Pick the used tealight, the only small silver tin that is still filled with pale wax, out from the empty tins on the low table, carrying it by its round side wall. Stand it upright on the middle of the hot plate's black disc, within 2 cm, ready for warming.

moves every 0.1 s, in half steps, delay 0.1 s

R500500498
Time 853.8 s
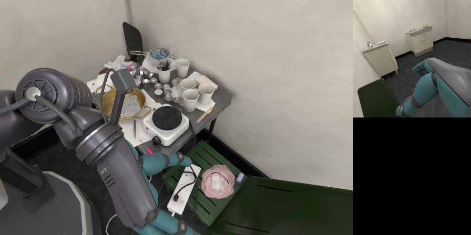C551 R507573270579561508510500400093t515490622i521603619m504605623r487605619l472601598e440551285

Rm500499500
Ri498500500m500485501r500493502l500498501
Ri496500500m500461494r500464501l501481507
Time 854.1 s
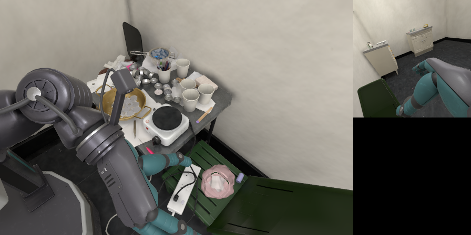C551 R507573270579561508510500400093t515490622i521603619m504604623r487605620l472601598e440551285

Ri495500500m501442477r501442485l504457503
Rm502449466r503439464l509440482
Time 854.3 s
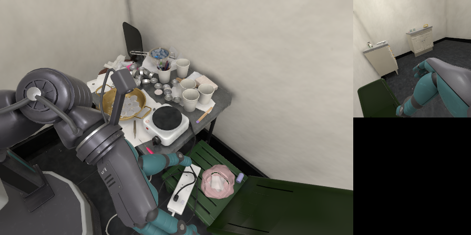C551 R507573270579561508510500400086t515490622i518603619m504578622r487583623l472591603e440551285

Rm502470470r504461462l509451467
Ri499500500r503484472
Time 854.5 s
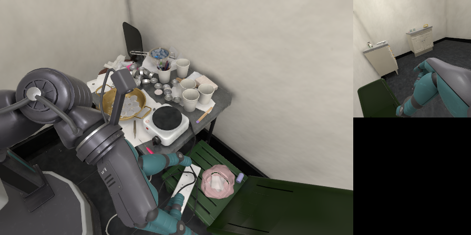C551 R507573270579561508510500400068t515490622i516603619m505542598r490540599l477547596e440551285

Rm501497493r501497489l503492483
Rm500499498r500499495
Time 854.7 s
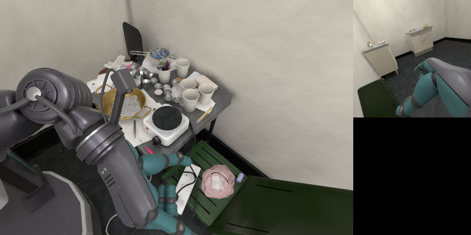C551 R507573270579561508510500400065t515490622i516603619m506537588r491532581l481533573e440551285

R502500502498498502500t500504500i500497501r500499497
R504502510494492502500t500508500i500494502
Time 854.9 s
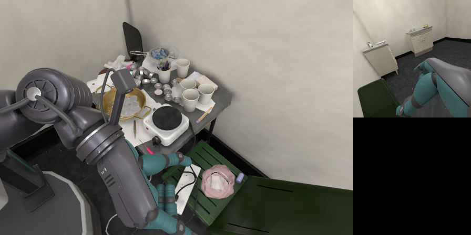C551 R507573270579561508510500401065t515490622i516603619m506537587r491532580l482532571e440551285

R507504528484484505500t500510500i500491503
R510508544474474509500t500511500i499490503
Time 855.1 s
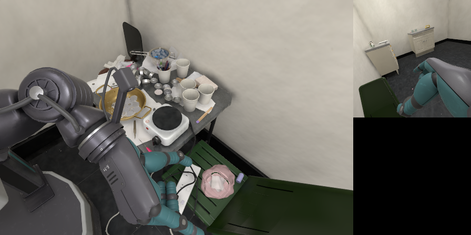C551 R508574272578562509514497401057t515496622i516599620m506536587r491532579l482532571e440551286

R512512562466464511500t500511500i499489502
R511516572462456513500t500511500i500489502
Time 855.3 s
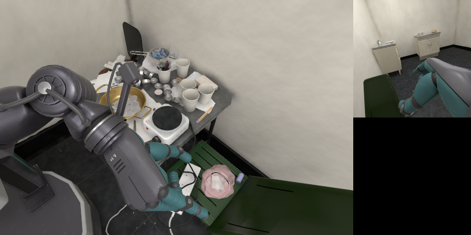C551 R509575279574567510528484405045t515504622i515591622m506536587r491532579l482532571e440553290

R509516578460450513500t500510500i500489501
R505516580460448511500t500507500i500495501
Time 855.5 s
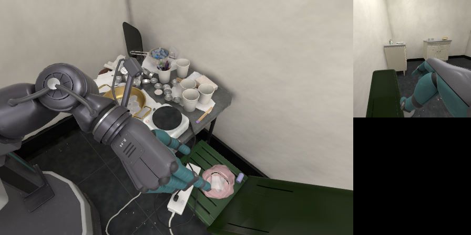C551 R510577288568572512545473415035t515510622i515584623m506536587r491532579l482532571e439555293

R501516580462446507500t500506500i500496500
R497516582464444507500t500504500i500496500
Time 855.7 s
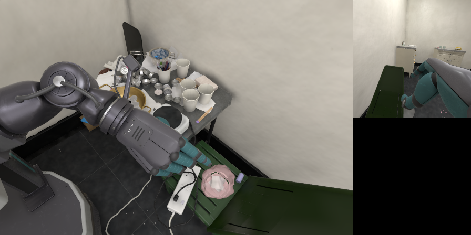C551 R510579294564576514557465425031t515513622i515582623m506536587r491532579l482532571e438555294

R495516580464444505500t500497500i500494500m500500499r500500498l501500499
R491518580466444503500t501510498i501482498m500499496r500499496l501500497
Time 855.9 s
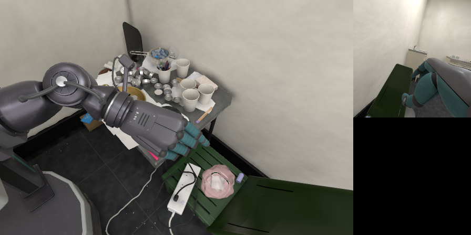C551 R510581303559579515571458444027t515516622i515579623m506536587r491532579l482532571e437557296

R489518580468442503500t500498500i499500500m501500500r500500499l500501500
R487518579470442503500t500502500m500500501
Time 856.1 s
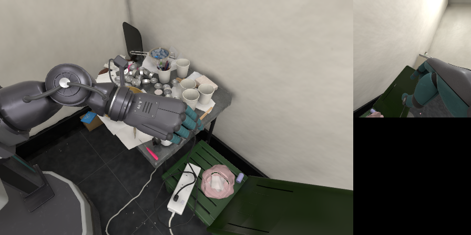C551 R509583314553583517583453470018t516519621i516569622m506536585r491531577l482532569e436559299

R485518579470442501500
R483518579472440499500i500503500
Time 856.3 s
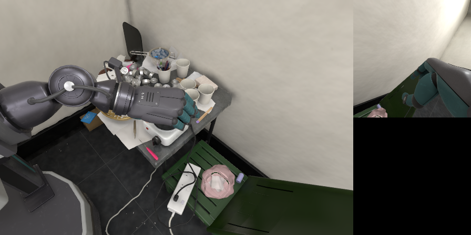C551 R507586322549585518587451493025t515517622i515577623m506536587r491532578l482533570e436560300

R481518579472438499500
R481518577474438499500
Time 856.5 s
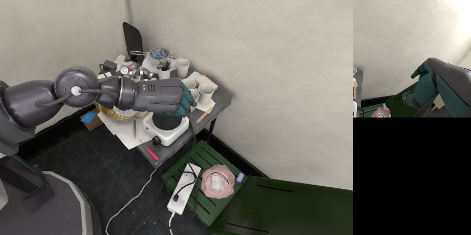C551 R505588331546587518586451517025t515517622i515578623m506536587r491532578l481533570e437560301

R479518577476440497500
R477520577478440495500
